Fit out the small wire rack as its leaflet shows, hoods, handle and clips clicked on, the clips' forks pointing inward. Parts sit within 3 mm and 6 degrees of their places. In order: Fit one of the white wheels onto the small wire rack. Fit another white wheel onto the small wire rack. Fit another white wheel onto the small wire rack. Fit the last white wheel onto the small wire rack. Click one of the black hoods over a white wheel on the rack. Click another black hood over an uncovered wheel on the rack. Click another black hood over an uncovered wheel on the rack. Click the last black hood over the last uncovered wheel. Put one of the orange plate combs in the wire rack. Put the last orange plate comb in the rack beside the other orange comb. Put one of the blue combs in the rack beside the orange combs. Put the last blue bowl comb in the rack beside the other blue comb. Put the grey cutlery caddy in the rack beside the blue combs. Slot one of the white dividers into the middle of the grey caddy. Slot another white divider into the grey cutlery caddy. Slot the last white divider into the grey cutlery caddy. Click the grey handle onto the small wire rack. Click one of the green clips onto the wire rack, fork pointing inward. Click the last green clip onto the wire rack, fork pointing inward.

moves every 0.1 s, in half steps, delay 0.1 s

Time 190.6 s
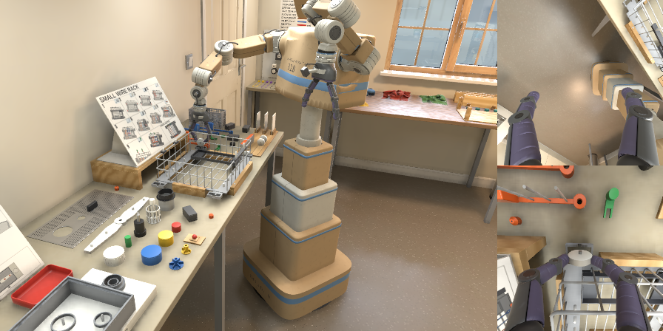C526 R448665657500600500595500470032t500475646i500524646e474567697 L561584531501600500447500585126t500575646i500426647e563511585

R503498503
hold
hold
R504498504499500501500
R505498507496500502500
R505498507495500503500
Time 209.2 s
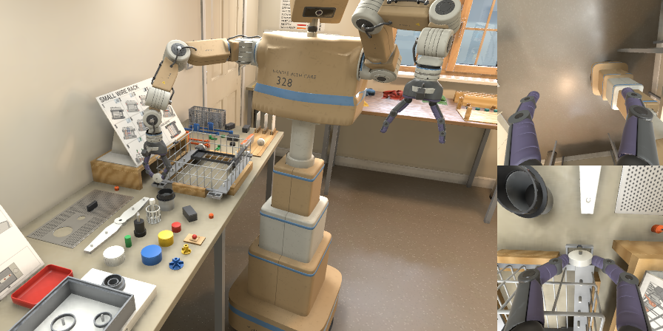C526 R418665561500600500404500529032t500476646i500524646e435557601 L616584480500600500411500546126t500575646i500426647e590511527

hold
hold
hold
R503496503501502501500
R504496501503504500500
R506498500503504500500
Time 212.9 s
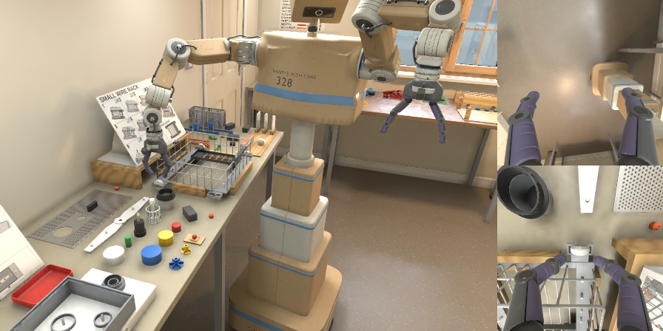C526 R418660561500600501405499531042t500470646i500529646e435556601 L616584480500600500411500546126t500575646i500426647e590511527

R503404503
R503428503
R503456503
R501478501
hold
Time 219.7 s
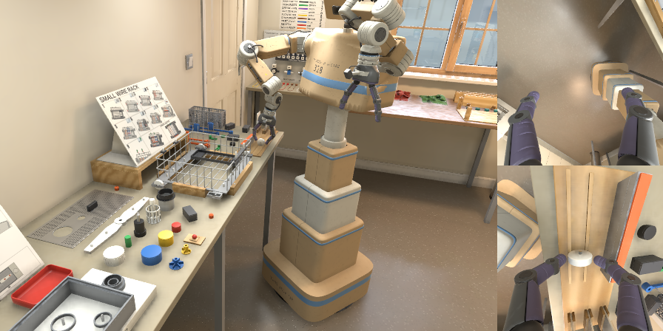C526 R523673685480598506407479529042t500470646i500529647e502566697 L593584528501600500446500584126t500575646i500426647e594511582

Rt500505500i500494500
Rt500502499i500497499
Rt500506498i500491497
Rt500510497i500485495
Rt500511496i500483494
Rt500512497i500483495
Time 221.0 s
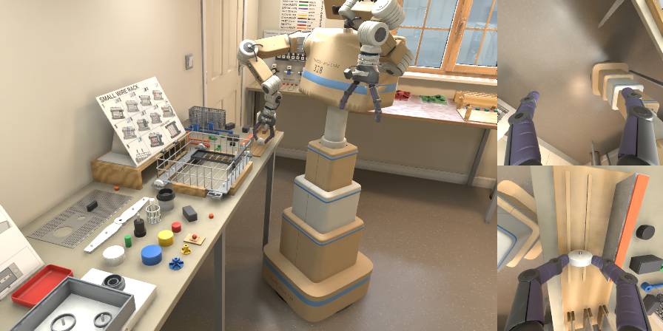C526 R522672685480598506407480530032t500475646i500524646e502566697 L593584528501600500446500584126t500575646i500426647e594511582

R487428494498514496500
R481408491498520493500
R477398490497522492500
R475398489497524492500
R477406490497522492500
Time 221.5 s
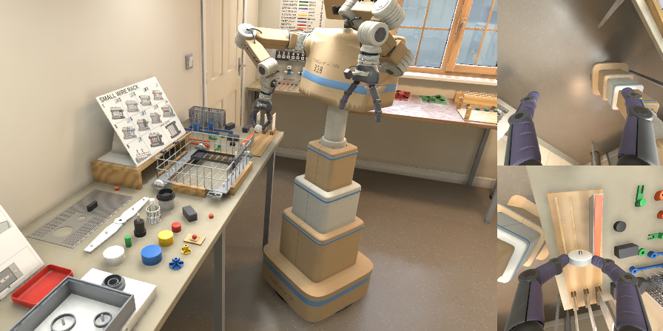C526 R518651683486599506411485544032t500475646i500524646e499548705 L593584528501600500446500584126t500575646i500426647e594511582

R484426491498518493500
R491450495500512494500
R494474497
R499488499500502500500
hold
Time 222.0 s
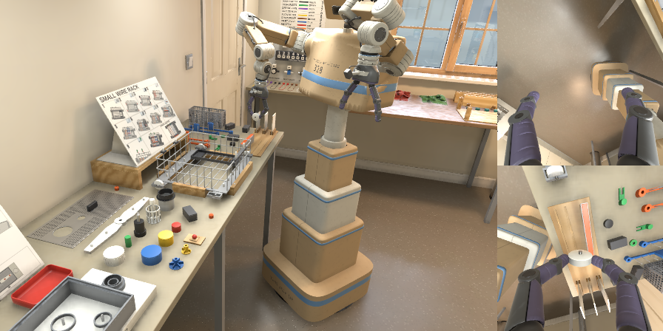C526 R514637681491599506416490554032t500475646i500524646e500536714 L593584528501600500446500584126t500575646i500426647e594511582

hold
hold
B501500501
B505501504
B510503508
B514504512
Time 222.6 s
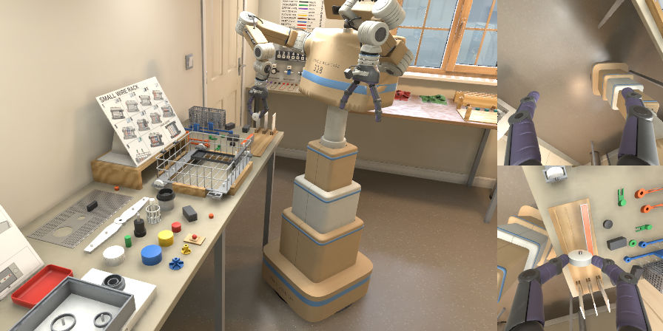C526 R514637680491599505416489554032t500475646i500524646e499535713 L593584528500600500445500584126t500575646i500426647e593511581

B519505516
B523507520
B527508523
B531509527
B534510529
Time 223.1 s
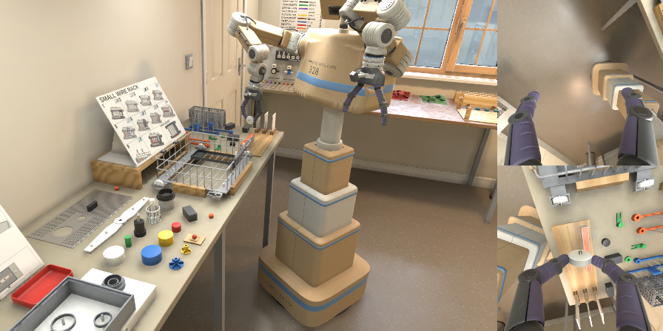C526 R506637666491599505413490548032t500475646i500524646e490535697 L594584519501600500440500580126t500575646i500426647e592511572

B538511532
B541512534
B542513536
B543513537
B544513538
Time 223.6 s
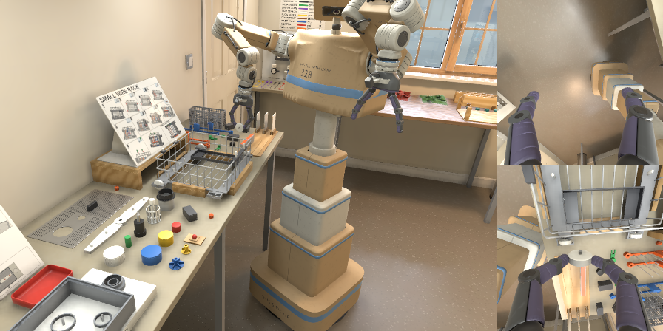C526 R494638637490599504408490538032t500475646i500524646e474535667 L599584501501600500431500573126t500575646i500426647e590511554

B545513538
B546514538
B544513537
B542513536
B542513536
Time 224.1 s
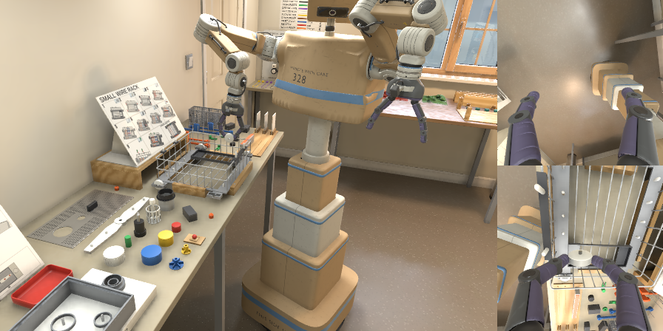C526 R484637602490599503404490525032t500475646i500524646e461535629 L607584482501600501422500563126t500575646i500426647e591511533

B540512534
B538511532
B534510529
B530509526
B527508523
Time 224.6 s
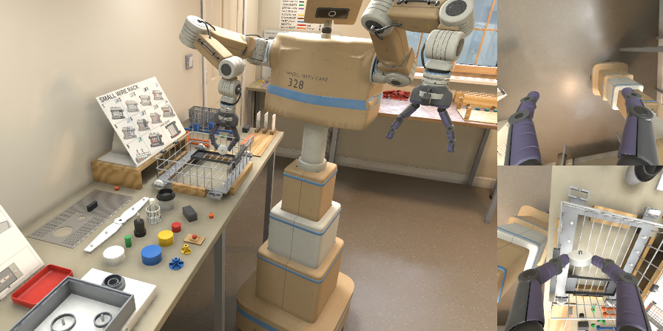C526 R480637570490599501401490513032t500475646i500524646e453535594 L616584466500600501415500553126t500575646i500426647e594511515

B523507519
B519505516
B515504512
B509503508
B504501504
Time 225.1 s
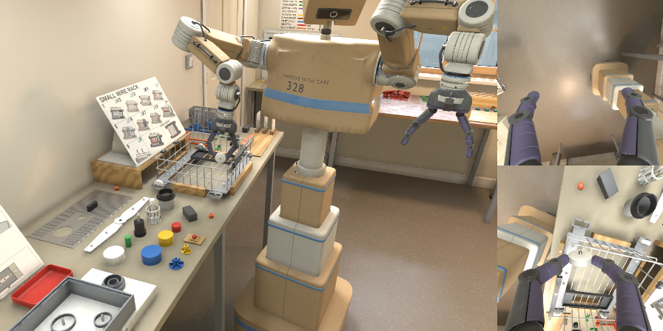C526 R480637553489599501401489506032t500475646i500524646e451535575 L622584458500600501412500547126t500575646i500426647e596511505

hold
hold
hold
hold
hold
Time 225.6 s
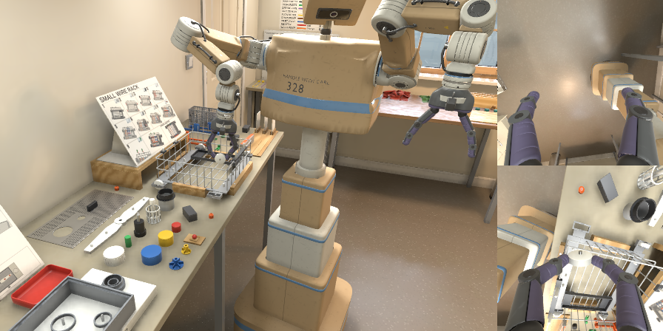C526 R479637552490599500401489506032t500475646i500524646e451535573 L623584458500600500411500546126t500575646i500426647e597511504

hold
hold
hold
R497496497499504499500
R492496491500510497500
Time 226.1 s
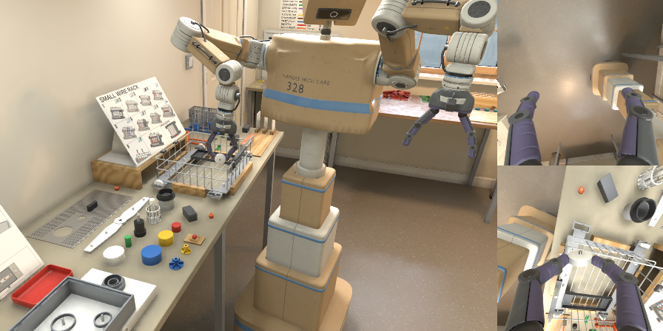C526 R479637551490599500401490506032t500475646i500524646e451535573 L623584457500600500411500546126t500575646i500426647e597511504

R488502484500520492500
R483510477499528489500
R480530474498528490500
R483554477498524490500
R489576485498518493500
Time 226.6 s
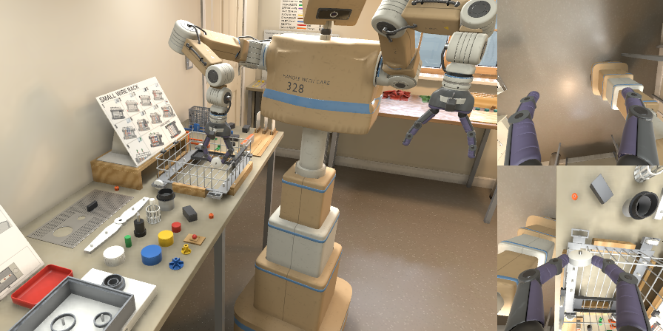C526 R476640546497600501403496524032t500475646i500524646e447539576 L622584457500600500411500546126t500575646i500426647e597511504

R494590492497512497500
R499582499497504500500
R501562501
R503542503
R503526503
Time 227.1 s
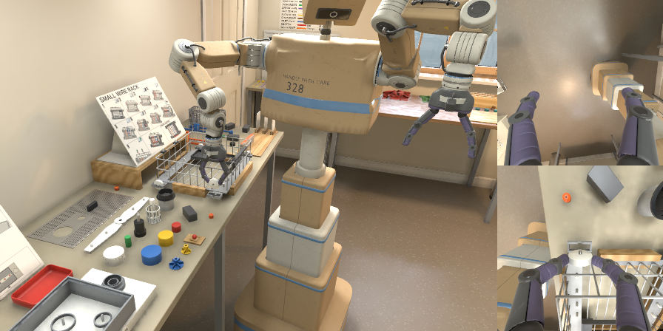C526 R474661544500600501405500532032t500475646i500524646e447554573 L622584457500600500411500546126t500575646i500426647e597511504

R501512501
hold
hold
hold
R501498501
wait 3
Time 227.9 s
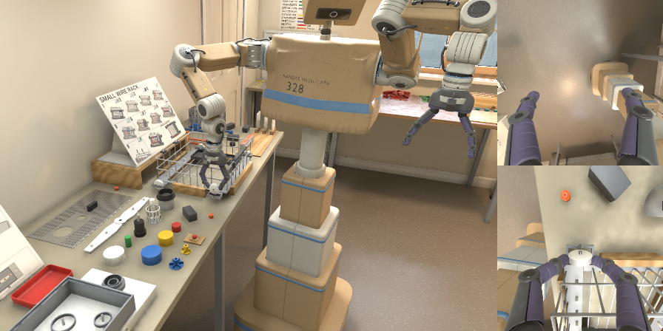C526 R474665544500600501405500532032t500475646i500524646e447557572 L622584457500600500411500546126t500575646i500426647e597511504

hold
R502498504
R502500504
R500502503
R501504501
R501508501
R501508501
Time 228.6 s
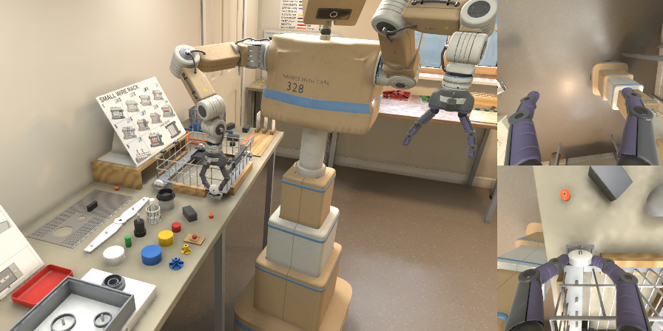C526 R474666544500600501405500532032t500475646i500524646e448558572 L622584457500600500411500546126t500575646i500426647e597511504

R501508501
R501508501
R500510503
R502510504
R502508504
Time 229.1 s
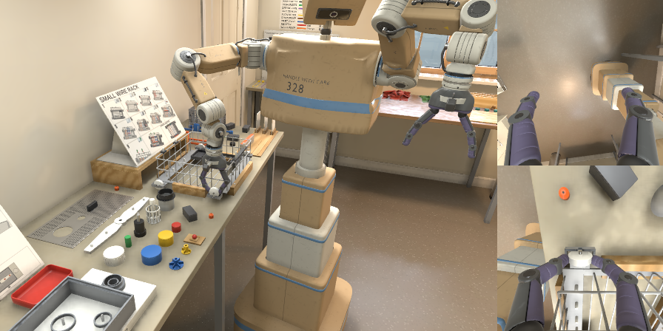C526 R474669544500600501405500532032t500475646i500524646e448560572 L623584457500600500411500546126t500575646i500426647e597511504

R501508501
R501508501
R501506501
R501496501
R501496501
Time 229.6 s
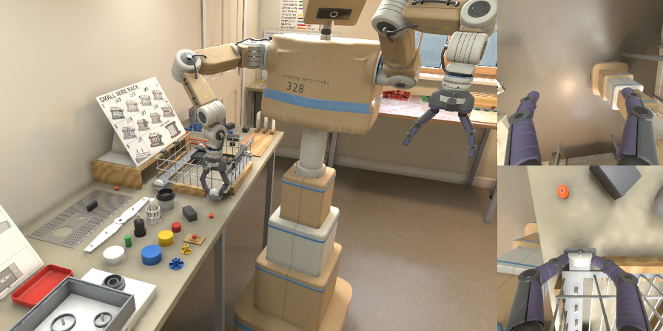C526 R474671544499600501405499532032t500475646i500524646e448562571 L623584457500600500411500546126t500575646i500426647e597511504

hold
hold
hold
Rt500506499i500491498
Rt500499500i500499500
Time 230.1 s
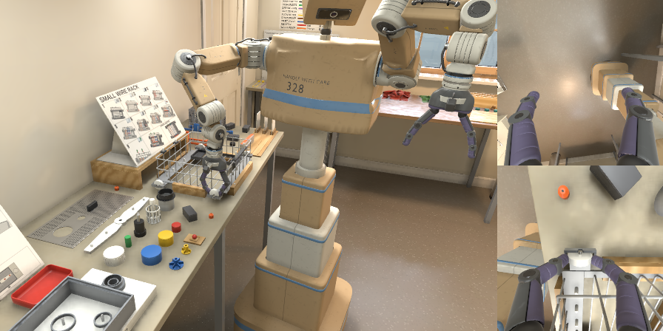C526 R474670544500600501405500532032t500475646i500524646e448562572 L623584457500600500411500546126t500575646i500426647e597511504

R500498503t500498500i500502500
Rt500496500i500504500
Rt500491499i500512500
Rt500482499i500522499
Rt500485499i500524499
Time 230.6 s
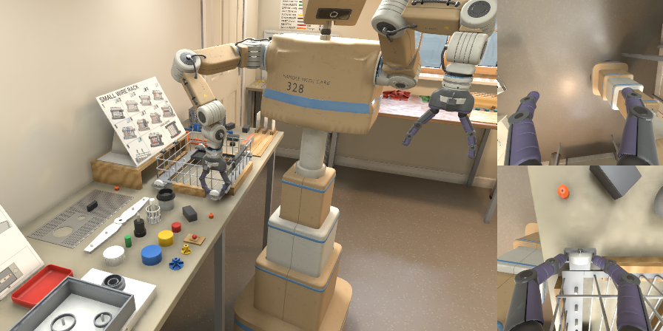C526 R474670544500600501405500532046t500467646i500530646e448562572 L623584457500600500411500546126t500575646i500426647e597511504

Rt500491500i500513500
Rt500498500i500502500
hold
R500490500500502500500
R497478497500504500500
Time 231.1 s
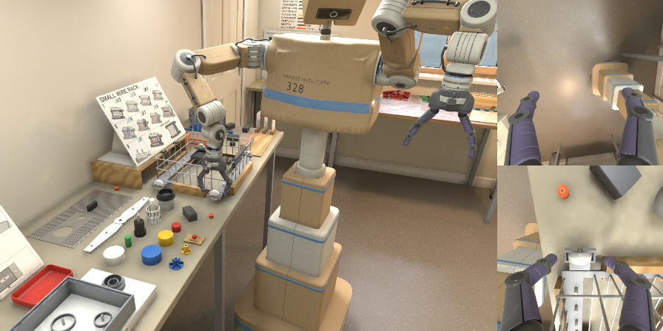C526 R474670544500600501405500532073t500455646i500545646e448562572 L623584457500600500411500546126t500575646i500426647e597511504

R489472485500512500500
R477474469500524500500
R466482457500534500500
R462488453500538500500
R463494454500538500500
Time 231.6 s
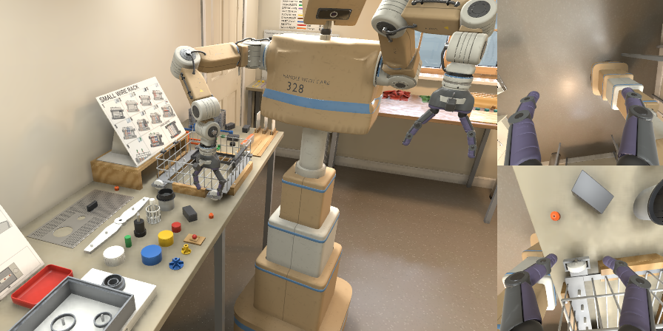C526 R469665537500600501413500550072t500455646i500544646e448559572 L623584457500600500411500546126t500575646i500426647e597511504

R465498452499540501500
R465502455499538501500
R465504452499538501500
R465506455499536501500
R469512459499534501500
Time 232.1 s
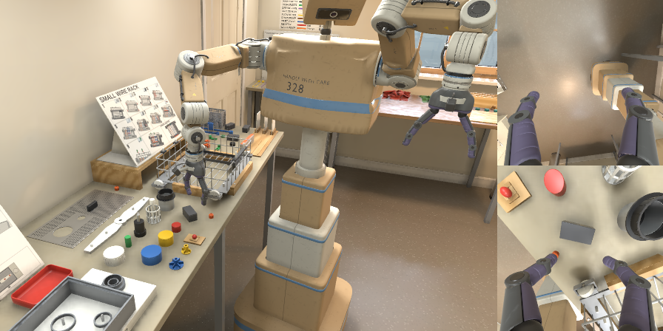C526 R459666524500600501435500576072t500455646i500544646e452562567 L622584457500600500411500546126t500575646i500426647e597511505

R477516469499526501500
R488516484499514501500
R496510496
R499504501
R500500503
